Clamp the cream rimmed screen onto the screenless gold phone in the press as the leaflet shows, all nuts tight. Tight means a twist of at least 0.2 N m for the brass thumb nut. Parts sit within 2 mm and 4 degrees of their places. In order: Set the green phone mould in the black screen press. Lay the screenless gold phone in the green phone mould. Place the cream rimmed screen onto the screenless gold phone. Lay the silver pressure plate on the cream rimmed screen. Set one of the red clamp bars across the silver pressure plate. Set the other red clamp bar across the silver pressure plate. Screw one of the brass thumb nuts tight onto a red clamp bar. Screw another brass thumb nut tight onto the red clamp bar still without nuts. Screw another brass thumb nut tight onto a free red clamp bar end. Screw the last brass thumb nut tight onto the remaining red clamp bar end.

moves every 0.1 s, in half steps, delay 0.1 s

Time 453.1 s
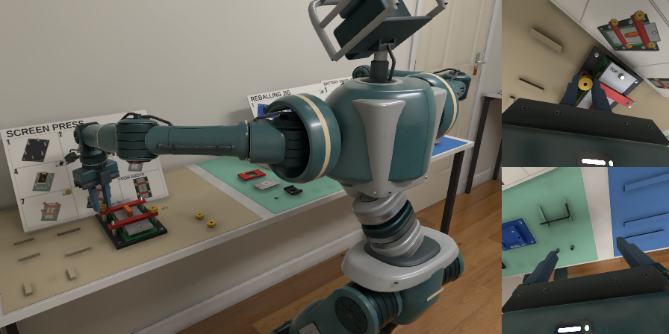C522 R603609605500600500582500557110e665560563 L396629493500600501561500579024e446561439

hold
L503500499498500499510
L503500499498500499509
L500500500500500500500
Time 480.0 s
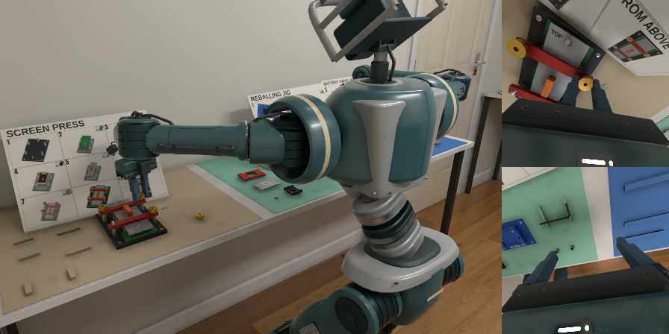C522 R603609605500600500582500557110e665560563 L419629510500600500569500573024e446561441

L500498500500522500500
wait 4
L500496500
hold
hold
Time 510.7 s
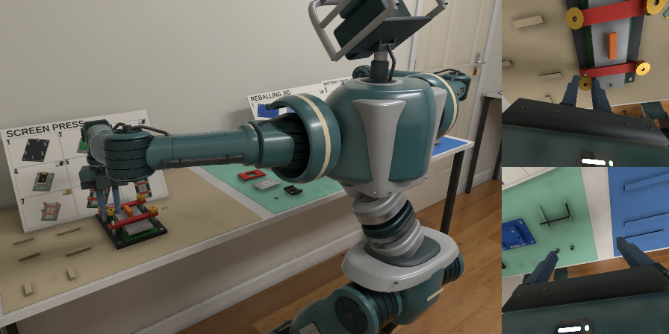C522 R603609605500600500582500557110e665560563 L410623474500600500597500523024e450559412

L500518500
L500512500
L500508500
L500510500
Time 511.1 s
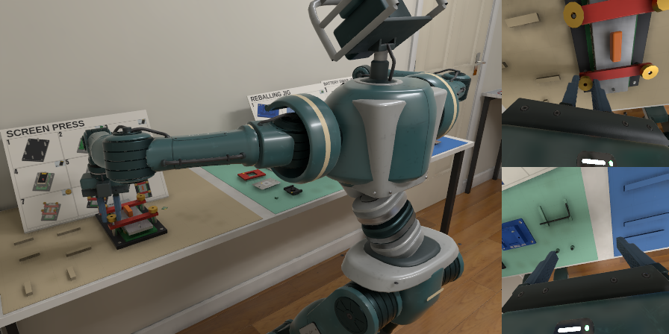C522 R603609605500600500582500557110e665560563 L410628474500600500597500523024e450560412

L500510500
L500506500
hold
hold
L500504500500550500500
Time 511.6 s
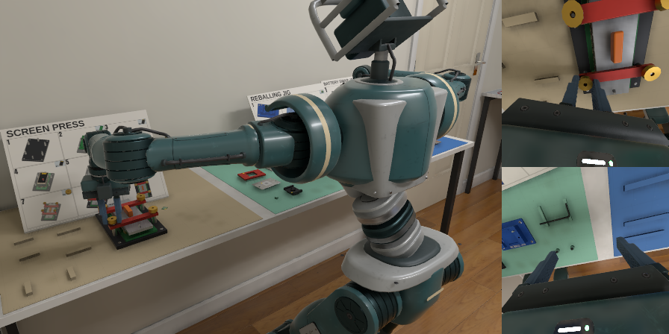C522 R604609605500600500582500557110e665560563 L410629474500600501597500523024e450560412

L500504500500598500500
L500504500500614500500
L500504500500618500500e501498503
L500504500499618502500
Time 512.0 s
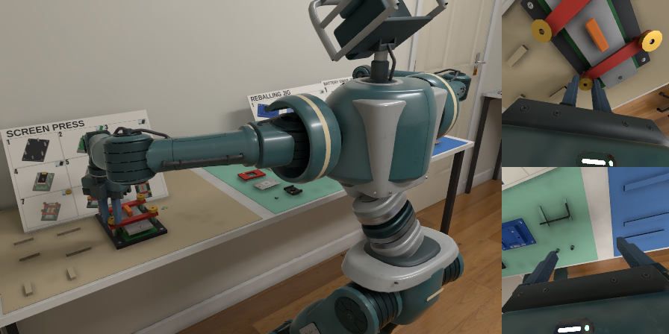C522 R604609605500600500582500557110e665560563 L410629474500600501594500466024e450561412

L500504500499618502500
L500504500500618500500
L500504500500618500500
Re498500499 L500504500500618500500e499496502
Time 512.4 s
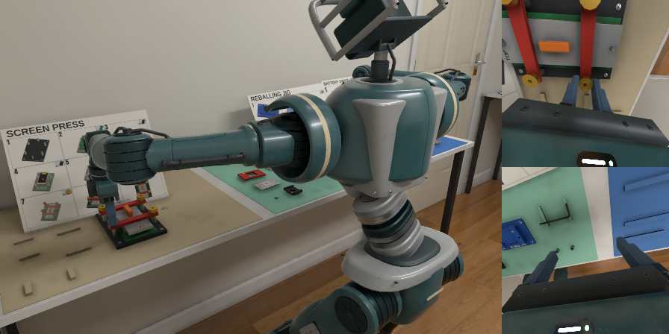C522 R604609605500600500582500557110e665560563 L410629474500600501532501405024e450561412

L500504500500618500500
L500504500500618500500
L500504500500618500500
L500504500500618500500
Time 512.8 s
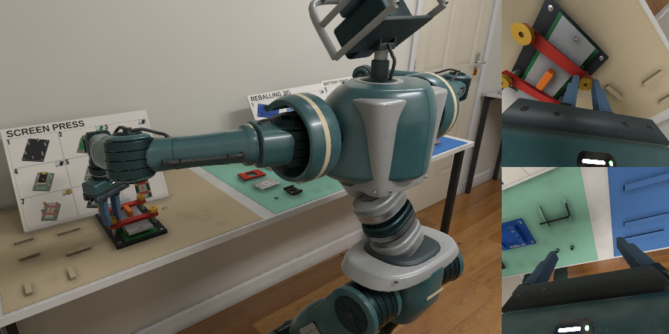C522 R604609605500600500582500557110e665560563 L410629474500600501447500416024e450561412

L500504500500616500500
Re498500499 L500504500500616500500e500496500
L500504500500618500500
L500504500500618500500
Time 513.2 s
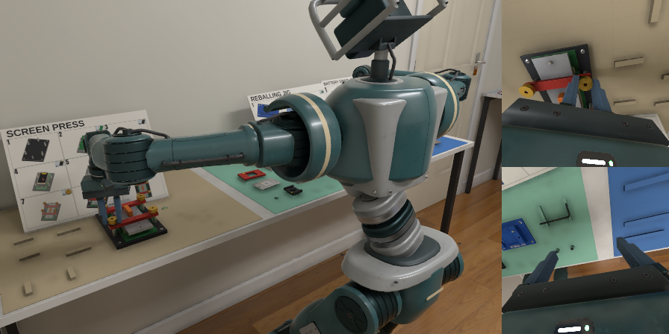C522 R604609605500600500582500557110e665560563 L410629474500600501401500488024e450561412

L500504500500616500500
L500504500500616500500
L500504500500618500500
Re498500499 L500504500500618500500e500496500
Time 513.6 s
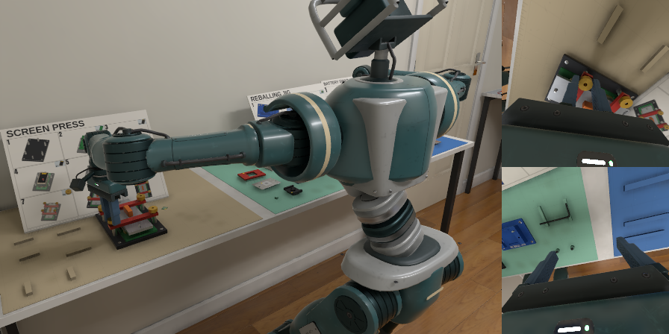C522 R604609605500600500582500557110e665560563 L410629474500600500428500570024e450561412

L500504500500618500500
L500504500500618500500
L500504500500618500500
L500504500500618500500
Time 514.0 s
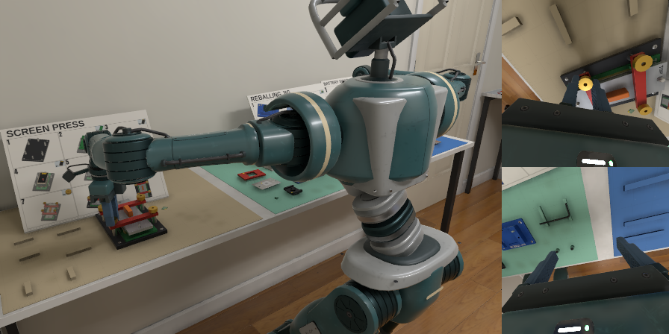C522 R604609605500600500582500557110e665560563 L410629474500600500510500600024e450561412

L500504500500608500500
L500504500500568500500
L500504500500524500500
hold
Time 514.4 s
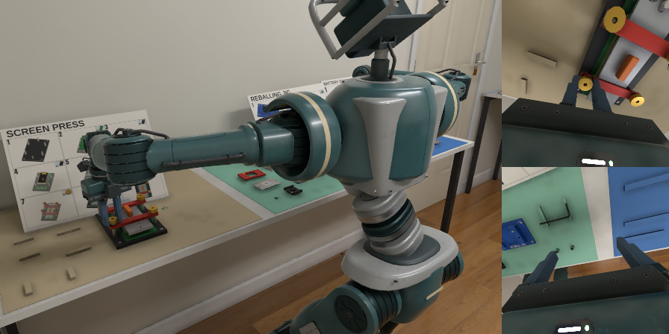C522 R604609605500600500582500557110e665560563 L410629474500600500574500568024e450561412

hold
L500504500500500500510
L500504500500500500509
hold
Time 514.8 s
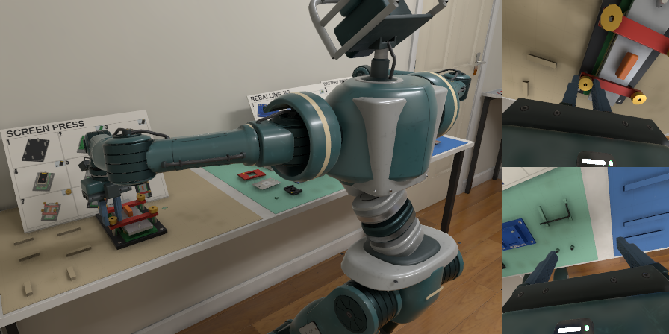C522 R604609605500600500582500557110e665560563 L410629474500600500575500566027e450561412

hold
L500498500500492500500
L500498500500450500500
L500500500500406500500
